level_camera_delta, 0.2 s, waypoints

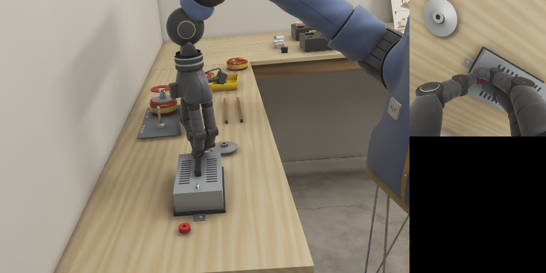R -52 419 914, 0 100 0, 42 0 -91, 2, tips 0 -13 175, 15 5 174, -15 18 179. Camera 494, -4 40 92, 100 9 0

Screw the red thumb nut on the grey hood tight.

R502503499500550499498t500503499i500506503m500495498
